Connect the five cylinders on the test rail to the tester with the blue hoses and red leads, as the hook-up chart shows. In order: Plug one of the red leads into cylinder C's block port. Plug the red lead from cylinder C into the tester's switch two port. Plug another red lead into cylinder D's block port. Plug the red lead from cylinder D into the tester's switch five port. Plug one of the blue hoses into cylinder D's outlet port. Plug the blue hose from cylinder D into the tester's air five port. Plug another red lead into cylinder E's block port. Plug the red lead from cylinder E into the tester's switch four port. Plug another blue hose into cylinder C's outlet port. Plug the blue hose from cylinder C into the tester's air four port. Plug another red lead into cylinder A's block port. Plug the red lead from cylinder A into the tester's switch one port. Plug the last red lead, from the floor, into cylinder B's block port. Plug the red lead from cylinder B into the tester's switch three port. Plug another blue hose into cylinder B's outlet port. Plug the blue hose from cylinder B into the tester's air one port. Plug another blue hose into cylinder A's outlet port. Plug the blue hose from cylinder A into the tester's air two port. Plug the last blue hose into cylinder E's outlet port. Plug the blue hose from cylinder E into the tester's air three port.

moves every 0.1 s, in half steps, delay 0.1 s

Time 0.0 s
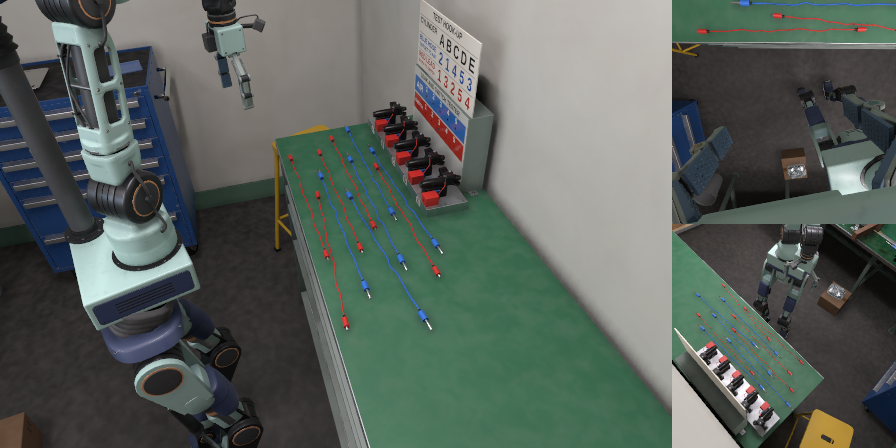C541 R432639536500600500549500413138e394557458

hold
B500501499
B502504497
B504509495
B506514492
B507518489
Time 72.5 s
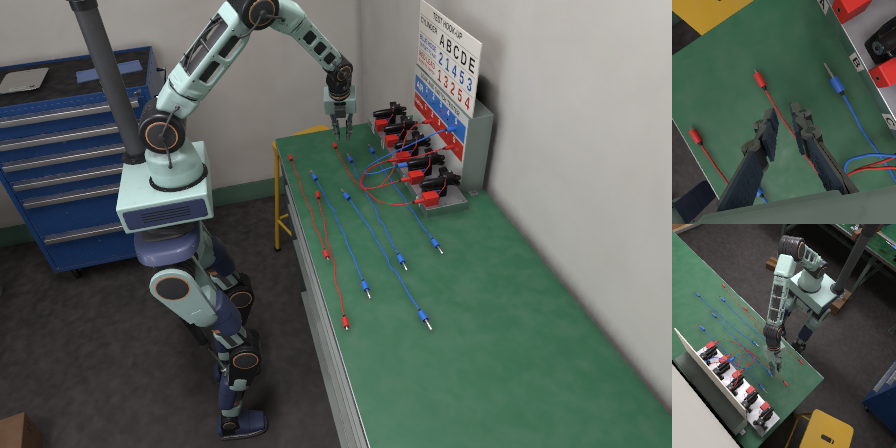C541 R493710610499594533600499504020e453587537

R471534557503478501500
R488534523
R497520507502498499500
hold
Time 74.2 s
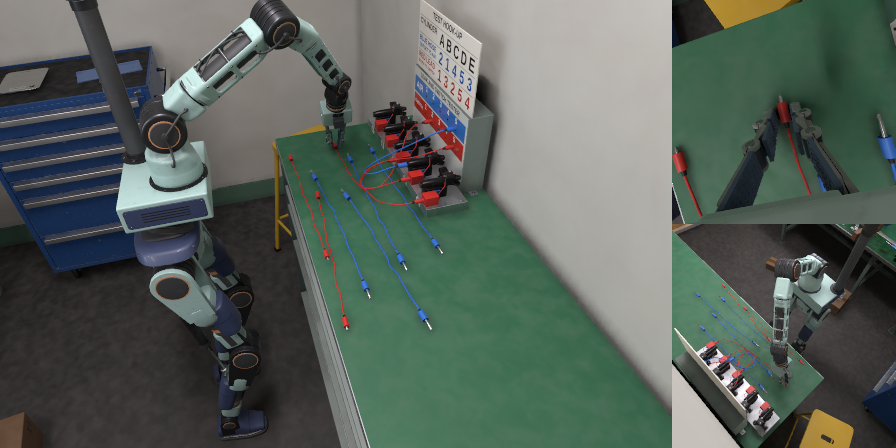C541 R488726621493594533598500521019e460599544

R500500500500500500487
hold
hold
hold
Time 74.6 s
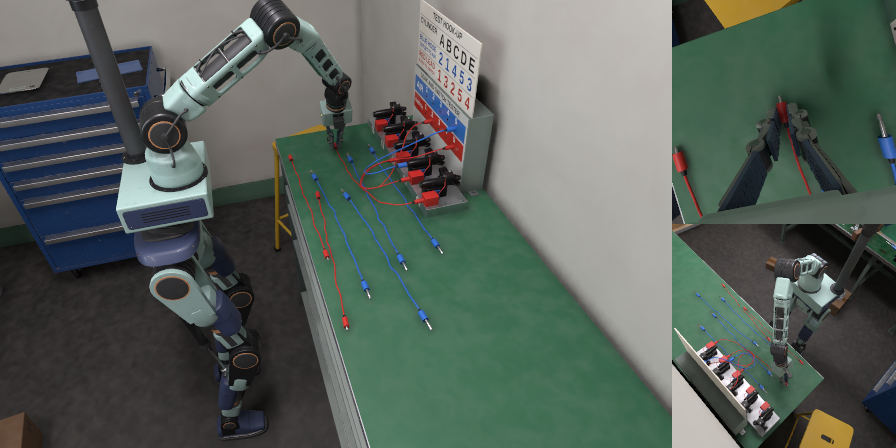C541 R488726621493594533598500521012e460599544

hold
R501480495
R505456485500502500500
R517438466500518500500
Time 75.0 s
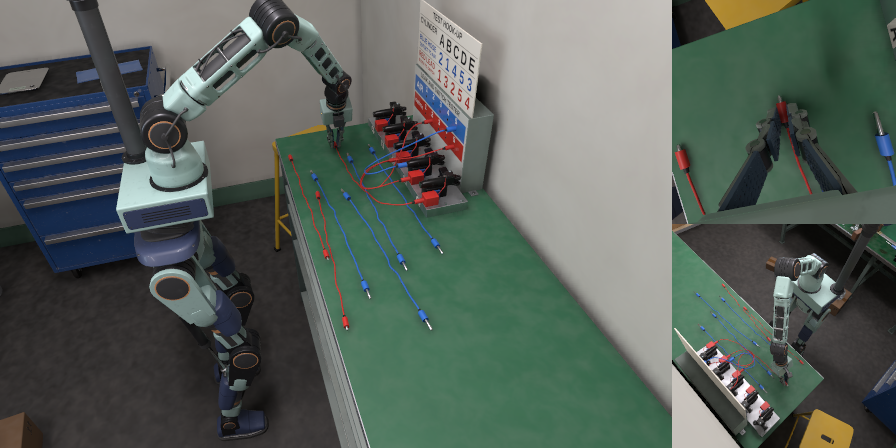C541 R489723620494594533598499521012e460598543

R531432451501534502500
R541432440501546502500
R542440438499552503500
R545444438498554501500
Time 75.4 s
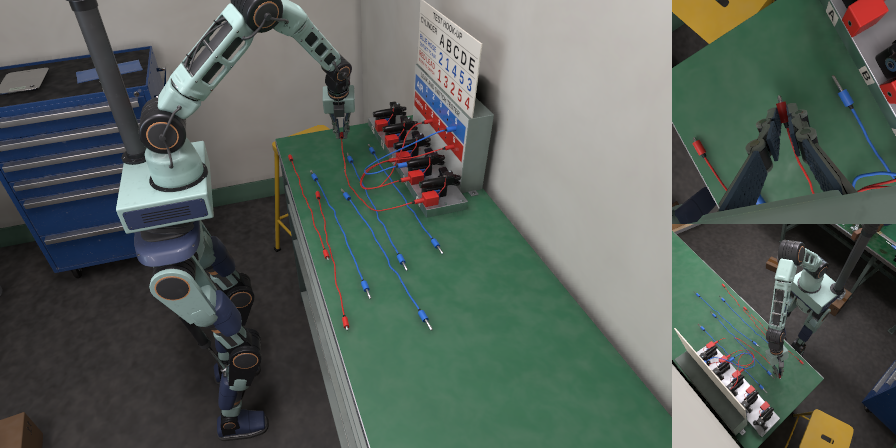C541 R496707607504594534599500488012e450583534

R547442437498556501500
R546442436498556501500
R546442436498556501500
R545444438499554498500
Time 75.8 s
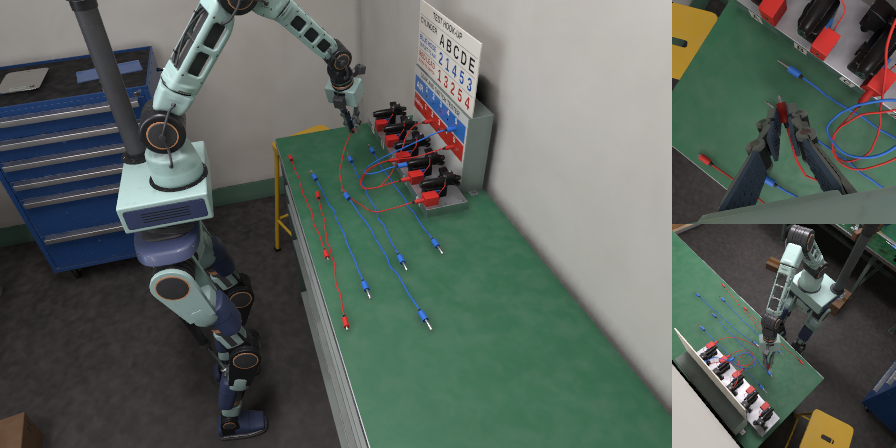C541 R506694593517594530585501448012e439573532

R548444439499554498500
R552444439498554501500
R560448441498554501500
R583458451498552501500
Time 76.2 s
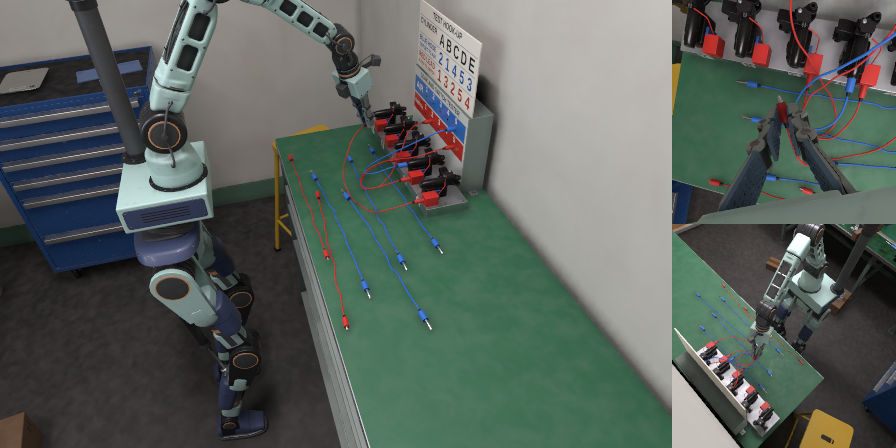C541 R518681579528594520556501417012e432569533

R602472465499546498500
R617490482499536498500
R619504497499524498500
R621516505499518498500
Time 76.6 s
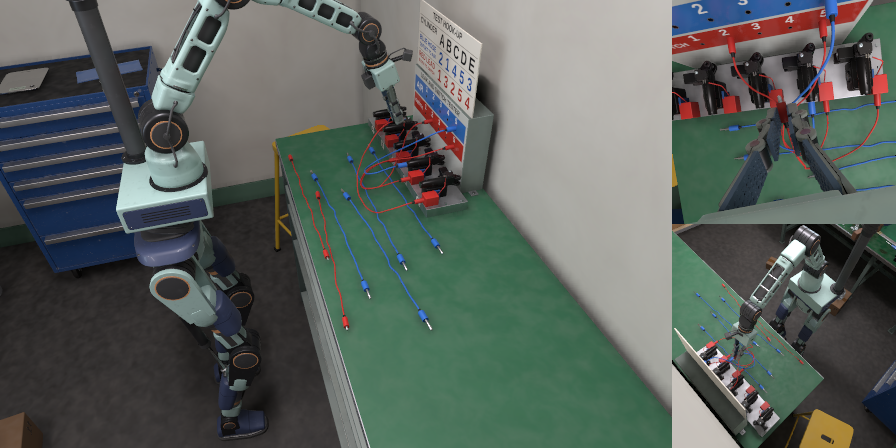C541 R542678574531594511532500405012e444579539

R614530507501516497500
R586558507501510497500
R552580506501504497500
R526574505502502496500
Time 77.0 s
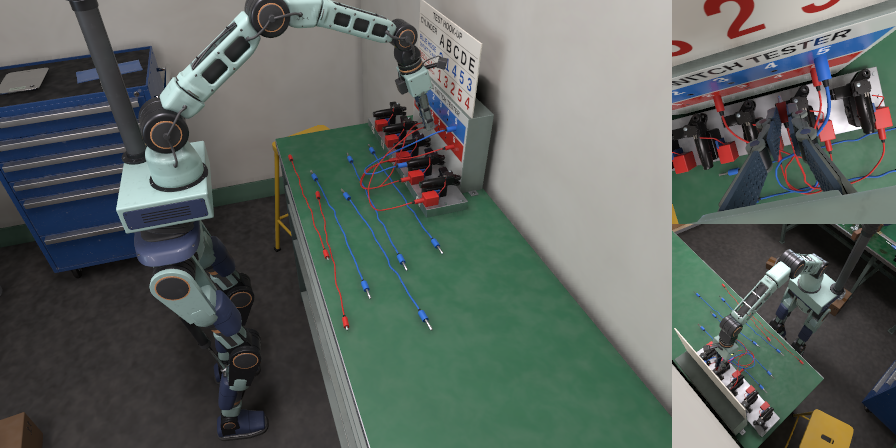C541 R561689575532594508523500403012e459597544

R512548505
R501524502
R500510500
hold
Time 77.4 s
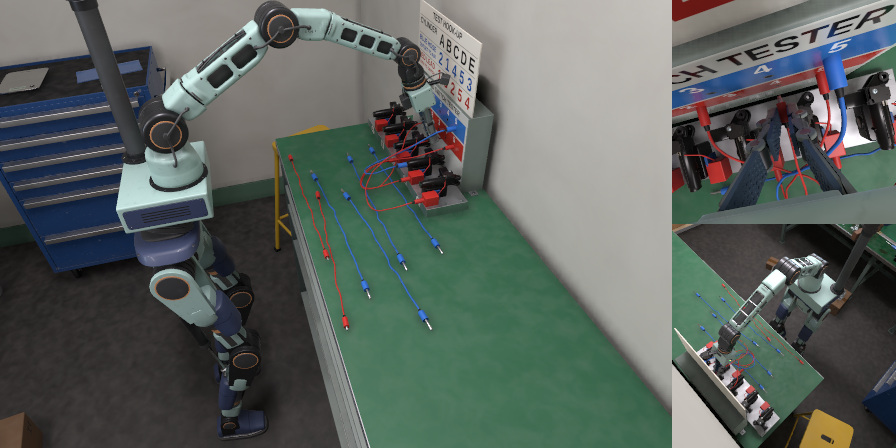C541 R562696576533594509523501403012e461600544

hold
R506498499
R512496500497500499500
R514498501
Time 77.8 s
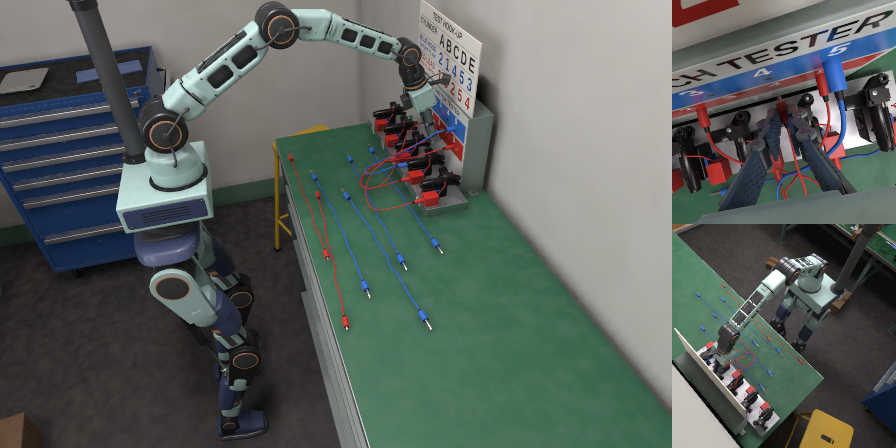C541 R563696576533594508523500403012e461600544

R515500502
R516500504
R516498504
R521498504
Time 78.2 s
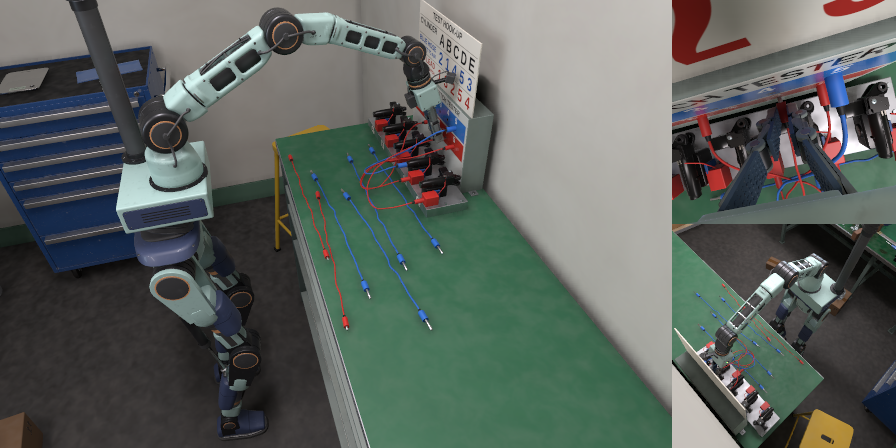C541 R566696576533594507523499403012e463604545

R525498506
R522498506
R519498505
hold
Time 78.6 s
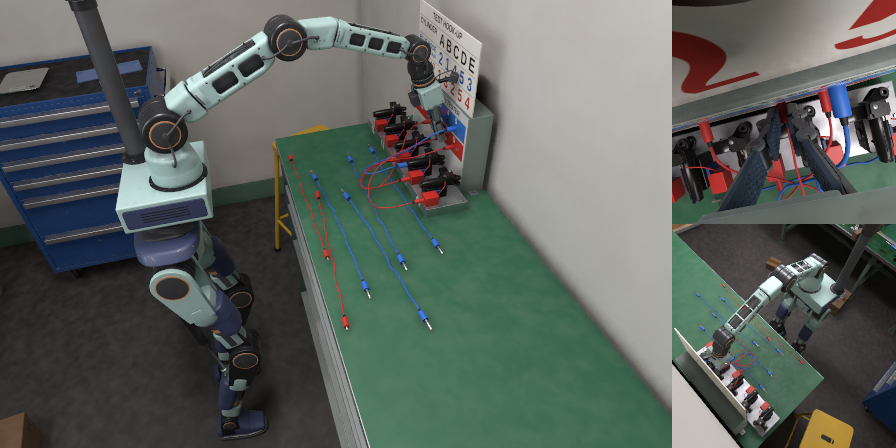C541 R568696577532595507523499403012e465609545

hold
R505498501
R497500499
R496500500
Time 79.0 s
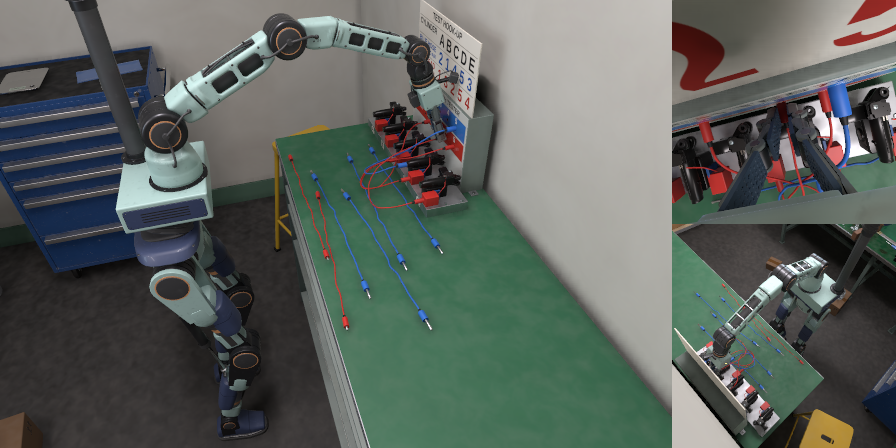C541 R568696577533594507523499403011e464606545

R496500500
hold
hold
R496500500501498502510
R496500500501498502509
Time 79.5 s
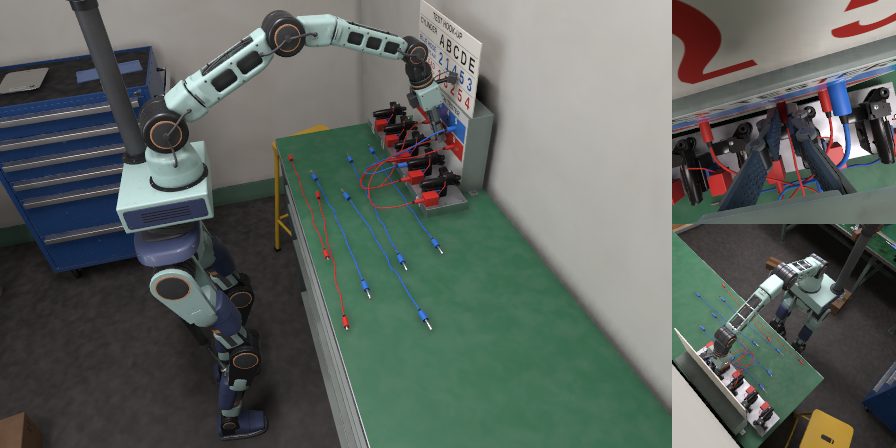C541 R568696577534594507523499403012e464606545

R497498499500500500500
hold
hold
hold
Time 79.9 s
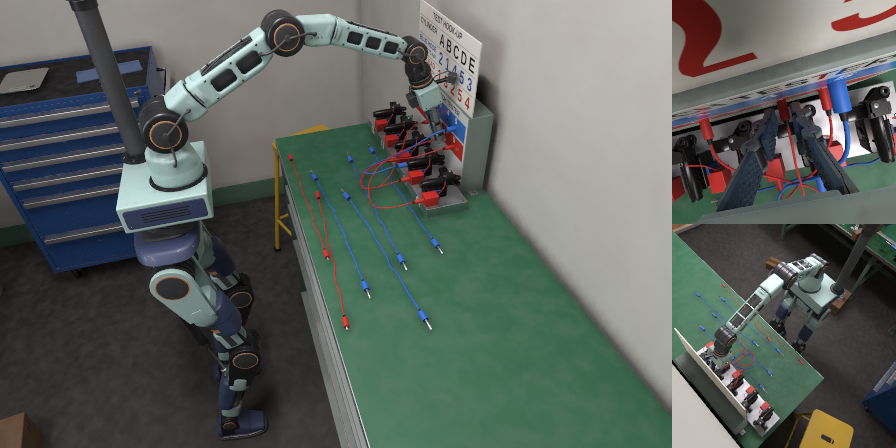C541 R567696577534594508524500403021e463605545

R492482498500500500496
R478460494500498500500
R452438494498484501504
R426428493498468504500
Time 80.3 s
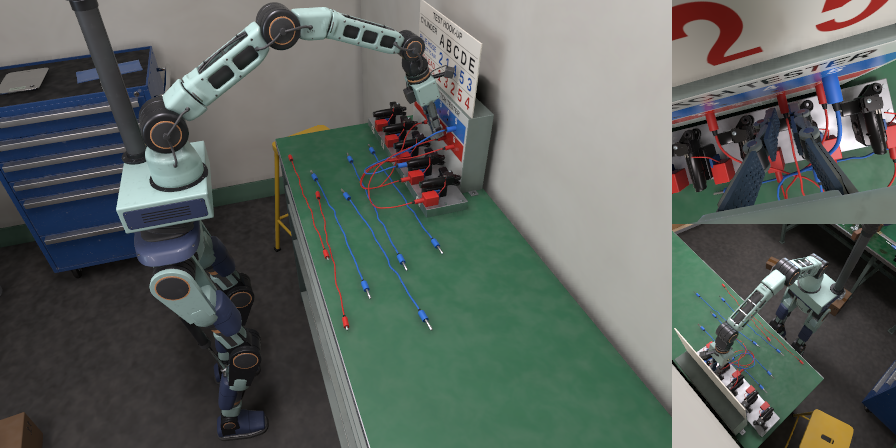C541 R562688576533594509529499404019e459596543

R410424493499460505500
R404426494500454507500
R402442503497448507500
R407470511497446507500
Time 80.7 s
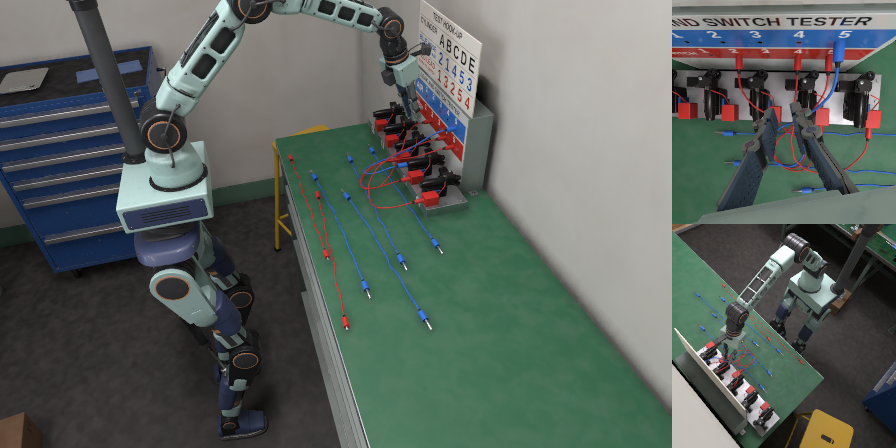C541 R541673575526595518559499419021e446578533

R416508522499444505500
R425542531499442503500
R434566537499442503500
R437576542499442503500
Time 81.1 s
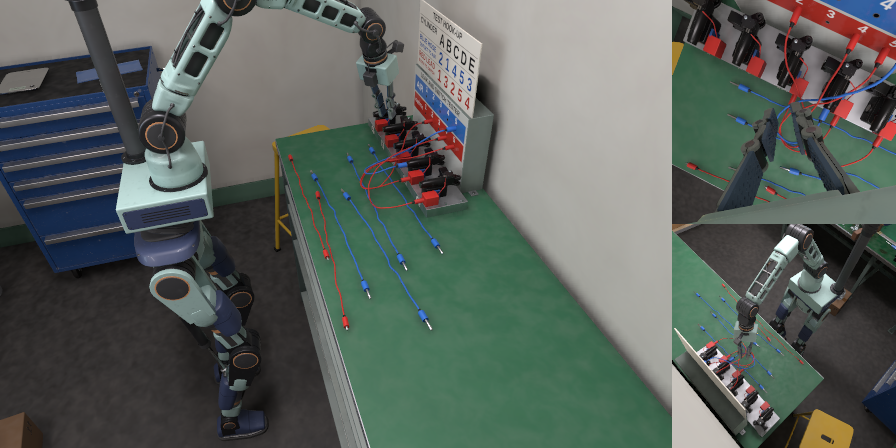C541 R525680581515596525587499451021e443576528

R438578541499442503500
R440578540501444502500
R439578539501444502500
R439578539500444500500
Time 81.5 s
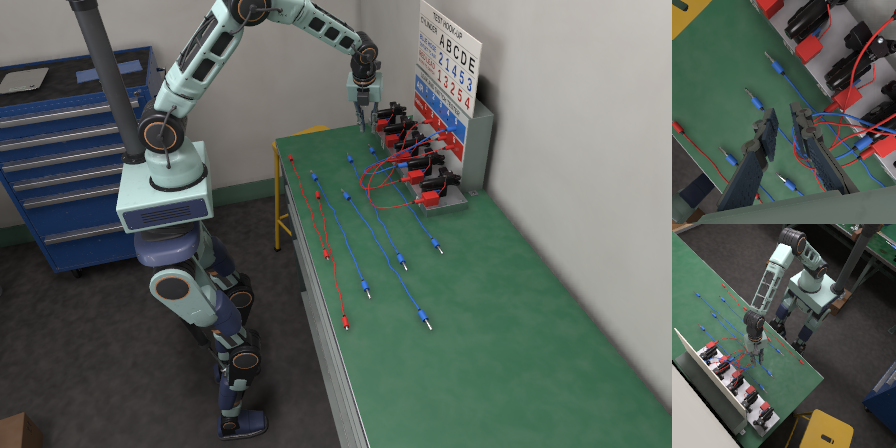C541 R512697590502596529600500492021e451582528

R444576538500448500500e533538516
R448574533501454502500e533540520
R467562522500470500500
R486546508502486499500
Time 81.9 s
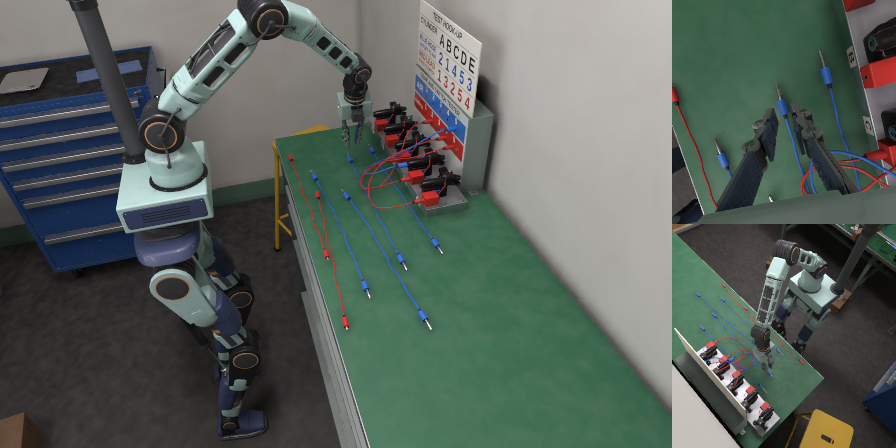C541 R501713598492596528597500525021e457590532

R496524500
R499508498500500500500
hold
hold
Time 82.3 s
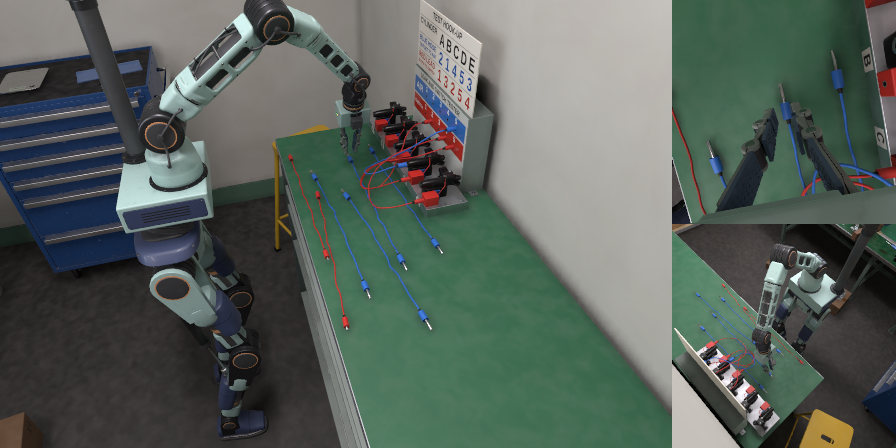C541 R501716598492596528596500527021e459592532

R502522499500504500500
R502544499500506500500
R502546499
R502534499
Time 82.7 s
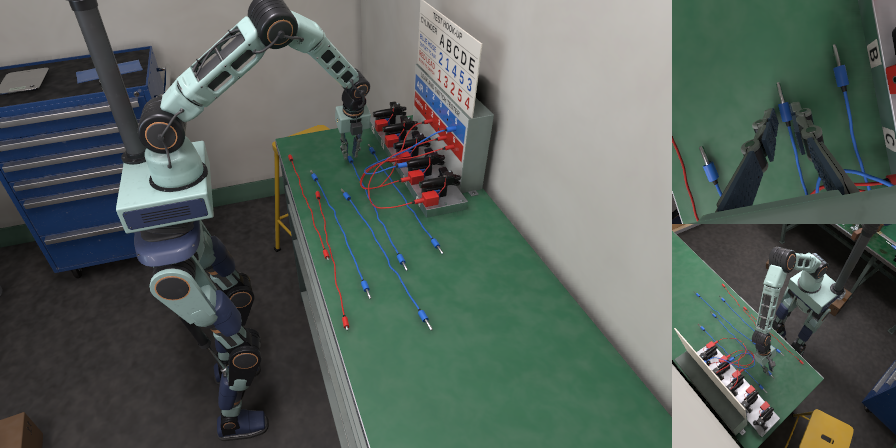C541 R501723598493596528597500525021e461596533

R502518499
R500508500
hold
R500500500500500500480
